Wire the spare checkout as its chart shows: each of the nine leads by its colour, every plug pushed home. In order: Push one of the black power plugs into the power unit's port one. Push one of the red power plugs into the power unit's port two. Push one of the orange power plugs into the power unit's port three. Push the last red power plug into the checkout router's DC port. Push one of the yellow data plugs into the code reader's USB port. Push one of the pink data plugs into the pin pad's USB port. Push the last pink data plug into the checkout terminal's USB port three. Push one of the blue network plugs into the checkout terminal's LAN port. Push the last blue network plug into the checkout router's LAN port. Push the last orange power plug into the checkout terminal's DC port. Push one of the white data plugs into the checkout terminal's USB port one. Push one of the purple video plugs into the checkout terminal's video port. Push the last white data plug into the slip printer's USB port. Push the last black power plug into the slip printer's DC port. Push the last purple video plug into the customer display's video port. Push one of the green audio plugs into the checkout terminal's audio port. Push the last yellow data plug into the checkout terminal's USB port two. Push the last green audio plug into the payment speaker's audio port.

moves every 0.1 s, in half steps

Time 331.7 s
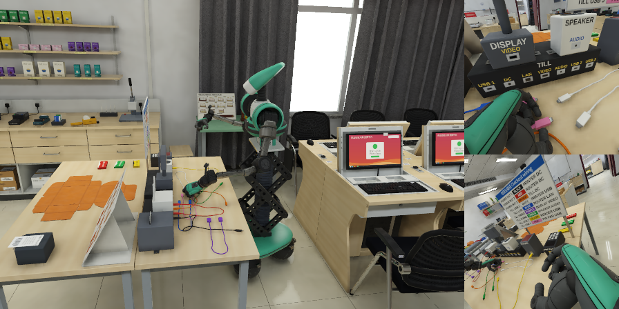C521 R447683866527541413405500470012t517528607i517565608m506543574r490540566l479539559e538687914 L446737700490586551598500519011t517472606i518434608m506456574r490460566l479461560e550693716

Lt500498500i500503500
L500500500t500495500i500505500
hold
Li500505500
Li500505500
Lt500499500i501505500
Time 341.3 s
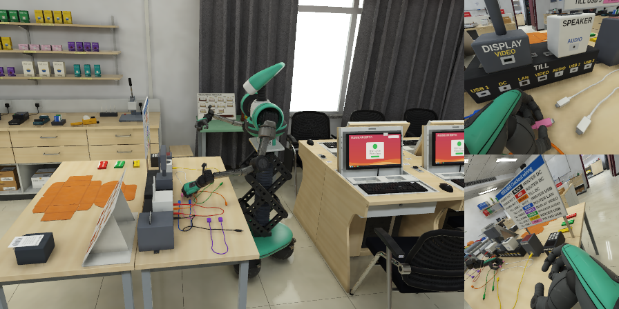C521 R447683866527541413405500470012t517528607i517565608m506543574r490540566l479539559e538687914 L442738702492585551599500516003t517467607i518442608m507456574r490460565l478461559e546692716

Lt504473481i506524479m500500497r500500497
L502500499i506524480m500500497r500500497l501499497
Lt503472480i506526479m500500497r500500497l501499497
L500500500m500500497r500500497
Lm500500497r500500497l500500498
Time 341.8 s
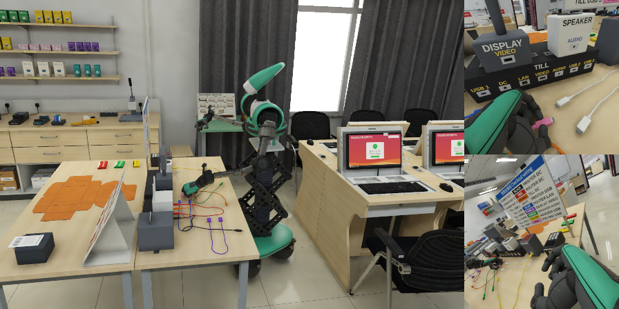C521 R447683866527541413405500470012t517528607i517565608m506543574r490540566l479539559e538687914 L443738701492585551599500516002t518466607i519442609m507456569r490460561l479460555e546692716

hold
Li506527478m500500497r500499497l500500498
L500496500
L500492500m500500497l500499498
L501484502m500500497r499499499
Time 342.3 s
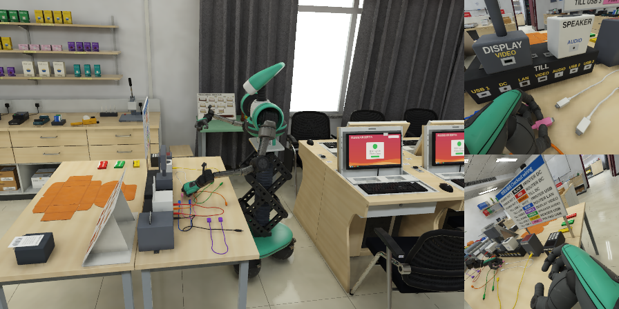C521 R447683866527541413405500470012t517528607i517565608m506543574r490540566l479539559e538687914 L442737702492585551599500516002t518466607i519442609m507456565r491459557l479460552e546692715

L502472504
L503458507500496500500
L503442514500490500500m500499499r500499499l500499499
L506430526500484500500
L508420539500476500500
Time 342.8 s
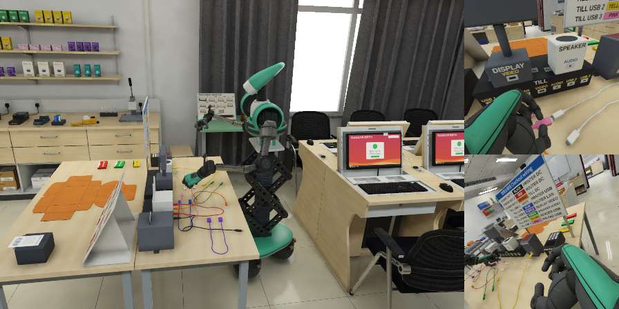C521 R447683866527541413405500470012t517528607i517565608m506543574r490540566l479539559e538687914 L443725705488586550597500523002t518466607i519442609m507455562r490458556l478459551e551693715

L509424551500468500500
L511434564502462499500
L513450574502456499500
L515468582501450497500e522536567
L514480589500446500500
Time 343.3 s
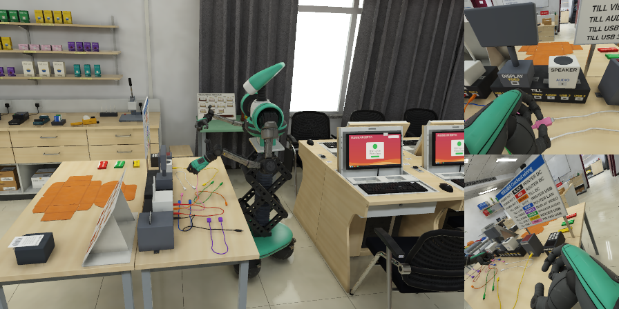C521 R447683866527541413405500470012t517528607i517565608m506543574r490540566l479539559e538687914 L446709723469586541580500560002t518466607i519442609m507455562r490458556l478458551e560699724

L514488593500444500500
L515492595500442500500e500528591
L517494594499442498500e493518568
L516494588499448498500e482510544
L512496576500454500500e474504528
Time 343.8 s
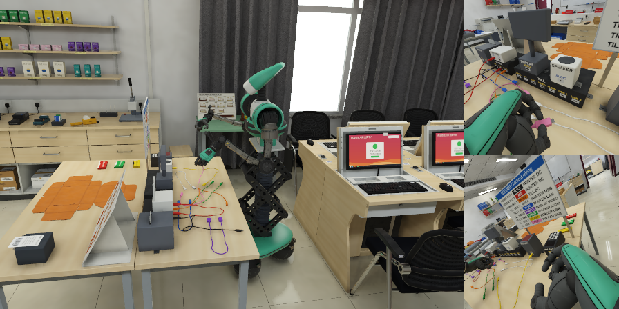C521 R447683867527541413405500470012t517528607i517565608m506543574r490540566l479539559e538687914 L450707745453585522542500591002t517465607i519441609m507455562r490458556l478458551e560705743

L508498558502464499500e469502519
L507500541501476497500e474500510
L503502525499488498500e480500505
L501502511499496498500e489500501
hold
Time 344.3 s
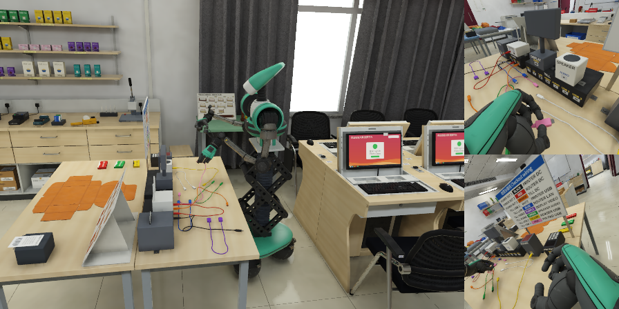C521 R447684866527541413405500470012t517528607i517565608m506543574r490540566l479539559e538687914 L452707752450585514527500596002t517465607i519441609m507455562r490458556l478458551e555705746

hold
L500500500
hold
B500498500
B500493500
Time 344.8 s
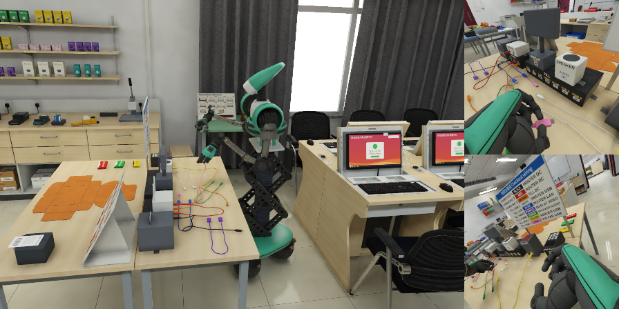C521 R447683867527541413405500470012t517528607i517565608m506543574r490540566l479539559e538687914 L451707753450586515527499596002t516465607i519441609m507455562r490458556l478458551e555705746

B500486500
B500477500
Lt506474480i507527476r500499499 B500469500
B500462500
B500456500
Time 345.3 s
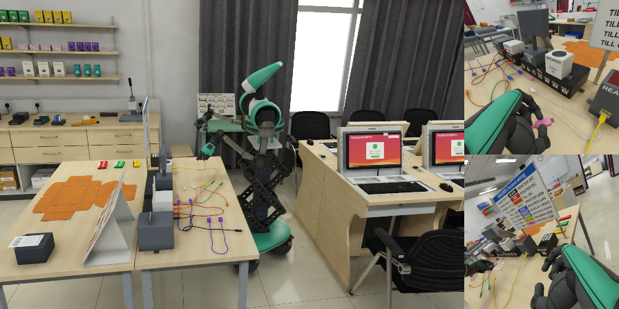C521 R445683882527541413405500470012t517528607i517565608m506543574r490540566l479539559e536687927 L449707767450586515527499596002t518465607i518441609m507455562r490457556l478458551e553705759

B500451500
B500447500
B500444500
B500443500
B500443500
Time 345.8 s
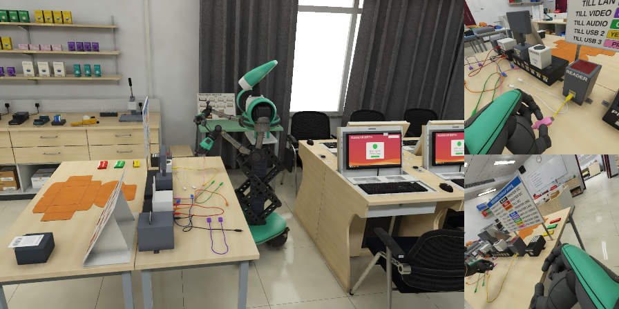C521 R440684910527541413405500470012t517528607i517565608m506543574r490540566l479539559e531687954 L444707796450586514527500596002t519466607i518442609m507455562r490457556l478458551e548705786

B500444500
B500447500
B500451500
B500456500
B500462500
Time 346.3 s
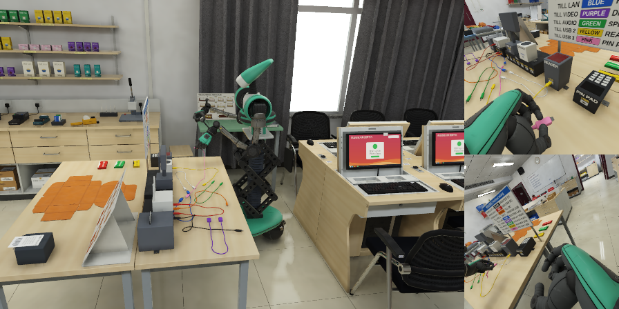C521 R436684933527541413405500470012t517528607i517565608m506543574r490540566l479539559e527687980 L440707819450586514527500596002t519466607i518442609m507455562r490457556l478458551e544705812

B500470500
B500477500
B500485500
hold
hold
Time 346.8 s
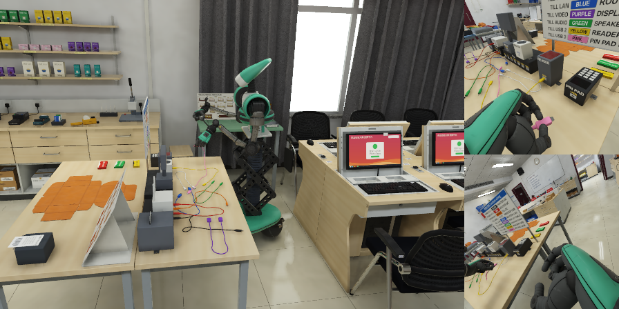C521 R434684944527540413405500470012t517528607i517565608m506543574r490540566l479539559e525687991 L439707830450586514527500596002t519466607i518442609m507455562r490457556l478458551e542705823

hold
hold
hold
hold
L491500495500494500500e488498497
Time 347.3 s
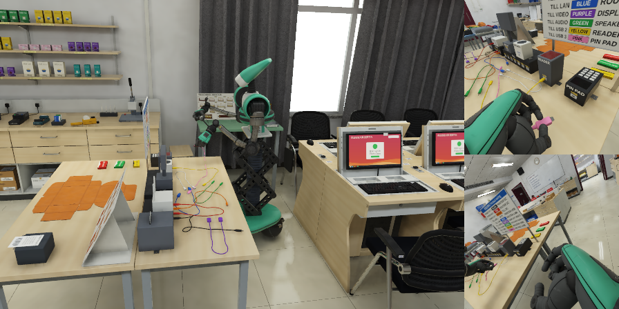C521 R435684943527541413405500470012t517528607i517565608m506543574r490540566l479539559e525687990 L439707829450586514527500596002t519466607i518442609m507455562r490457556l478458551e542705823

L481500489500486500500e471496494
L464500482500474500500e443492488
L450500475500464500500e422486486
L438504468497458499500e413482504
L433510468497458499500e418478524
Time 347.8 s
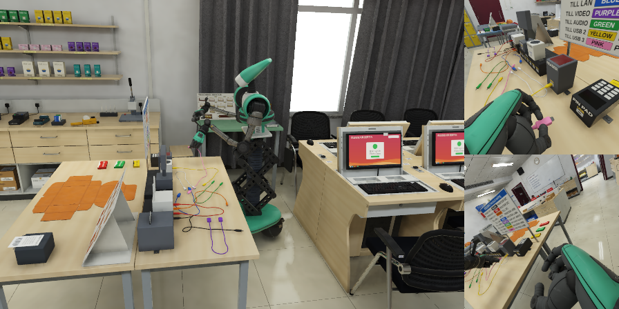C521 R435683943527541413405500470012t517528607i517565608m506543574r490540566l479539559e525687990 L426708822449586499499500600002t519466607i518442609m507455562r490457556l478458551e527702821

L440522473500464500500e434480530
L450534480500474500500
L462548485500486500500t502473480
L466554490
L472560493
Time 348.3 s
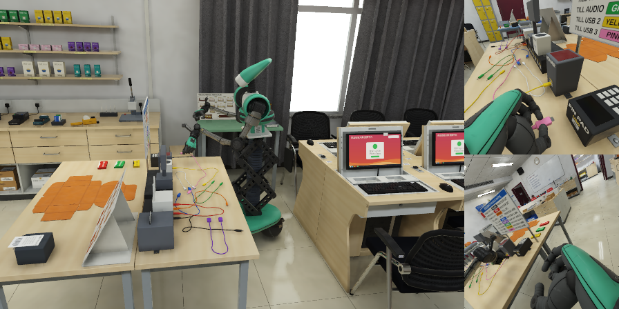C521 R435683943527541413405500470012t517528607i517565608m506543574r490540566l479539559e525687990 L416718818450586491483500599002t519466607i518442609m507455562r490457556l478458551e515699827

L473560495e488494490
L479552497e485492478
L482542495e485490474
L487530495e489490481
L492520497e491492486
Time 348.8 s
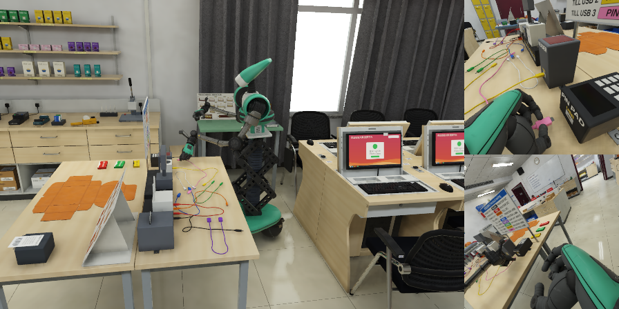C521 R435683943527541413405500470012t517528607i517565608m506543574r490540566l479539559e525687990 L410730817450586491483500599002t519466607i518442609m507455562r490457556l478458551e512696823

L497508499e497496493
Le498500496
L500500500
hold
hold
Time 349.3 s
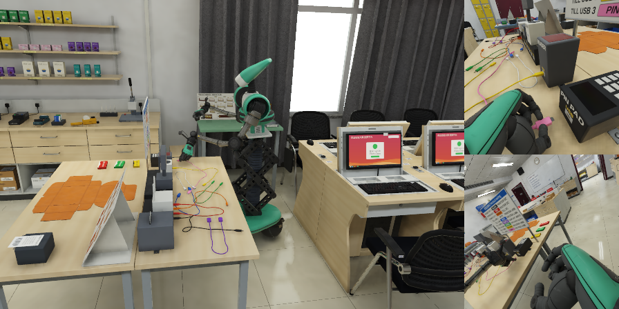C521 R435683943527541413405500470012t517528607i517565608m506543574r490540566l479539559e525687990 L409731817449586491483500599002t518466607i518442609m507455562r490457556l478458551e511696822

L492498502498500501500
L483498502496502500500
L478500500494502501500
L478500500494502501500
L479500499496504500500
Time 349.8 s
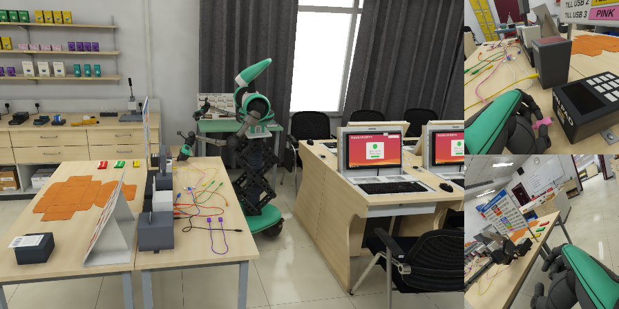C521 R435683943527541413405500470012t517528607i517565608m506543574r490540566l479539559e525687990 L405732817449585489485504599002t518466607i518442609m507455562r490457556l478458551e508694824

L481498498496504500500
L488498499
hold
hold
hold
L496500497
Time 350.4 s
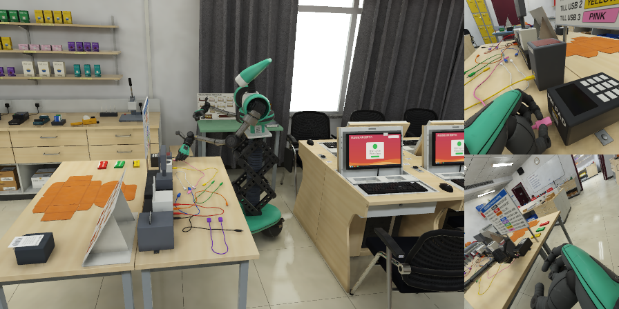C521 R435683943527541413405500470012t517528607i517565608m506543574r490540566l479539559e525687990 L403731817449585488486506599002t518466607i518442609m507455562r490457556l478458551e506693824

L492500497
L488498497500494500500
L488498499500488500500
L487496500500484500500
L484496499500482500500
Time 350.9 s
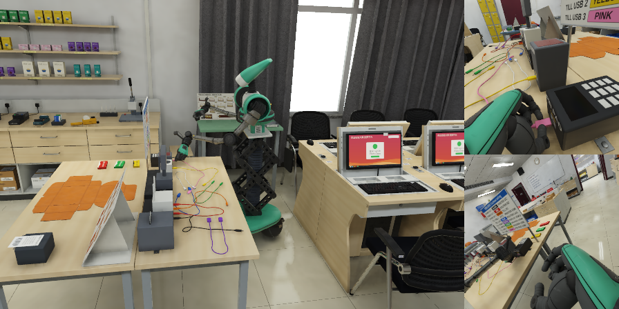C521 R435683943527541413405500470012t517528607i517565608m506543574r490540566l479539559e525687990 L401731816450585484479506598002t516465607i518441609m507455562r490457556l478458551e502690827

L481498498501484502500
L481498498501486502500e467472509
L481498498498490501500t507475482i507528475e468472502
L480498496498494501500e474474501
hold
